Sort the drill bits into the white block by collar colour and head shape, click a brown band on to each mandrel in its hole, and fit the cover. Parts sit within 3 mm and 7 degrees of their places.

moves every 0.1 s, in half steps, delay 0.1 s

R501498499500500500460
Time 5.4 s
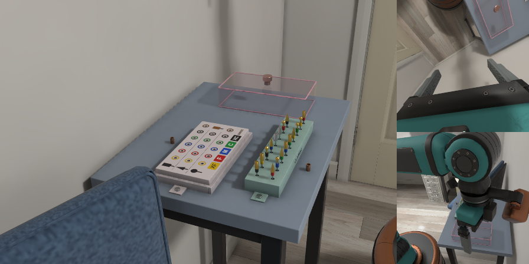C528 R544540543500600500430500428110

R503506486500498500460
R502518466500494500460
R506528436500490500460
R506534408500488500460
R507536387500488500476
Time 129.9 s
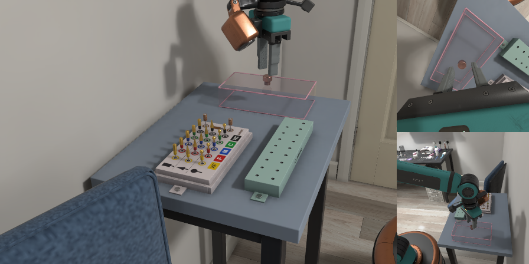C528 R536590491500600499534499406040

hold
R501514501
R501528501
R501534501
R501528501
R503516500
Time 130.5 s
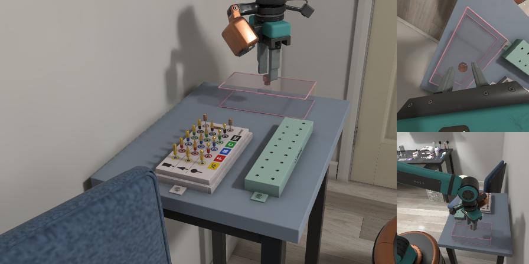C528 R536594491500600500534499406040

hold
hold
hold
R501498499500500500475
hold
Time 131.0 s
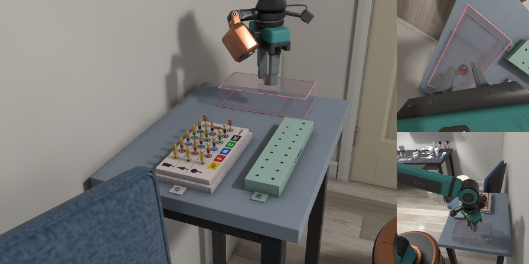C528 R536596491500600500534499406039

hold
hold
R503488500
R503472500
R503440500501500501490
R503404500
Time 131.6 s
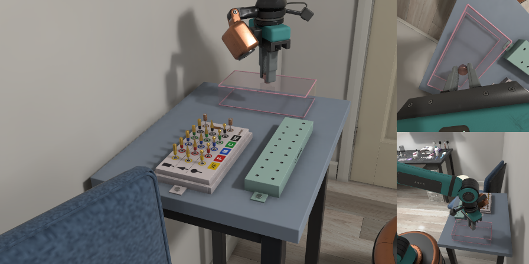C528 R536593491500600500534500406021

R497394494500508500500
R490414482500524500500
R480446466500538500500
R471472449500546500500
R462486435500548500500
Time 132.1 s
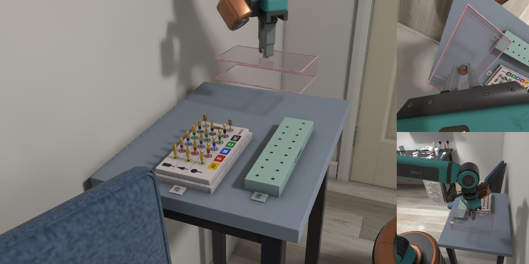C528 R534578488500600500520500402021

R457492430500550500500
R455496426499550501500
R455496426499550501500
R455496426499550501500
R455496426500550500500
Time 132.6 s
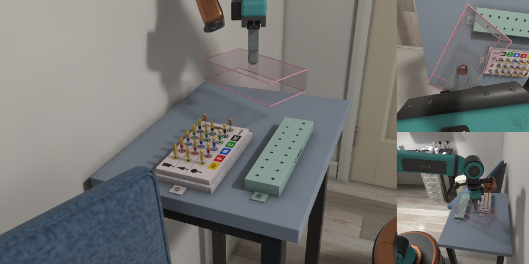C528 R525577474500600500485500401021

R455498426500550500500
R455498426500550500500
R457496427499550501500
R457496427499550501500
R455496426500550500500
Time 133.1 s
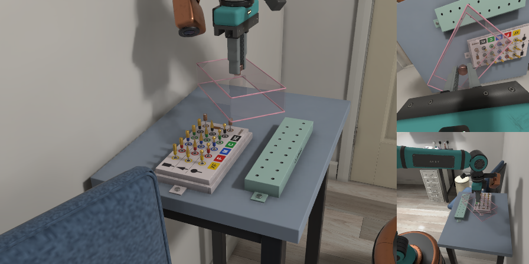C528 R515577457500600500448500414021

R455496426500550500500
R455498426500550500500
R455496426500550500500
R457496427500550500500
R458498428500550500500
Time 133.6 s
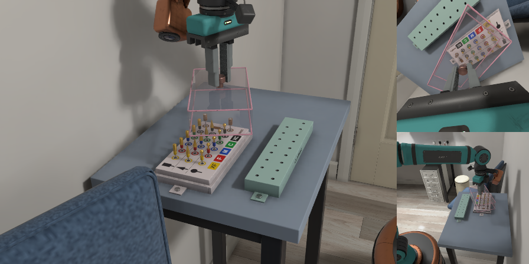C528 R506577443500600500424500435021

R464502437499550501500
R473506451500550503500
R483528466500540503500
R491560483500526500500
R499572493
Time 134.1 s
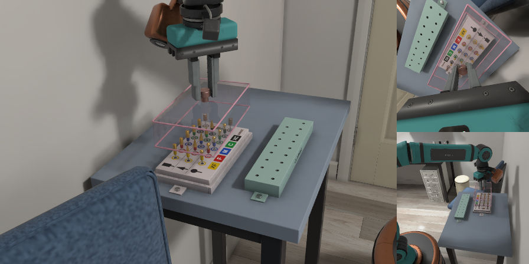C528 R499580433500600500407500464021

R500552497
R503522500
hold
R503498500
hold
hold
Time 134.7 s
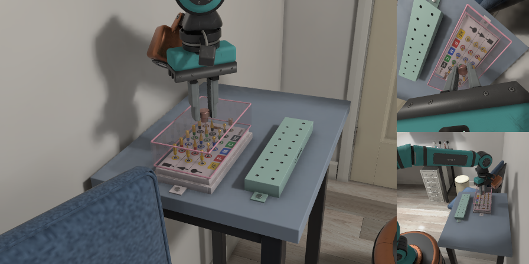C528 R499589432500600500406500467021

R501498499
R500500500
R500506500
R501512501
R503516500
R503516500
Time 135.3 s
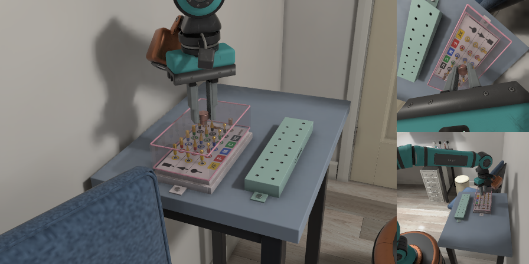C528 R499590432500600500406500467021

R503512500
hold
hold
hold
R503502500500500500519
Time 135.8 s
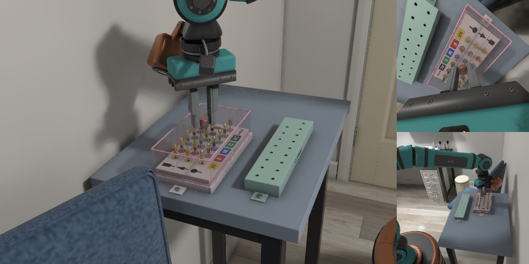C528 R499592432500600500406500467021

hold
hold
hold
R503482500
R503460500
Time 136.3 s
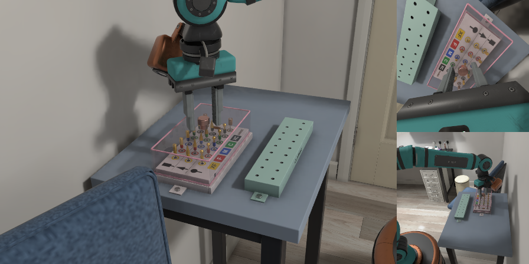C528 R499593432500600500406500467040

R503430500500500500540
R503404500500500500540
R501394499500500500540
R503400500500500500536
R503424500
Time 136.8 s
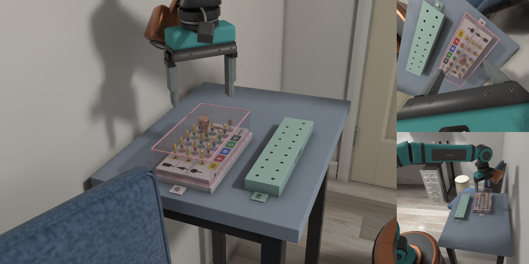C528 R499576432500600500406500467110

hold
hold
hold
hold
R503496500
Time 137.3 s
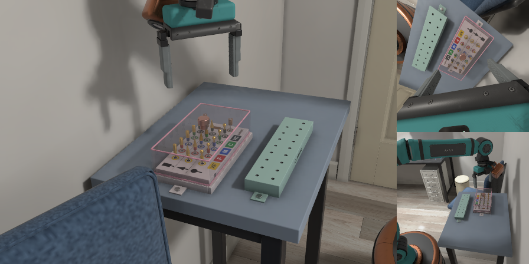C528 R499571432500600500406500467110

hold
hold
hold
hold
hold
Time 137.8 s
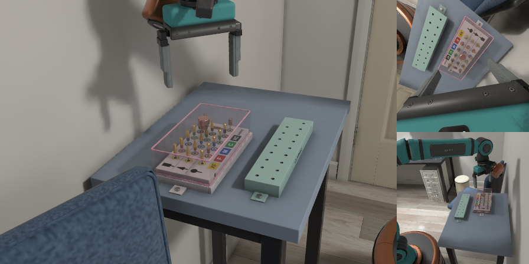C528 R499570432500600500406500467110

done
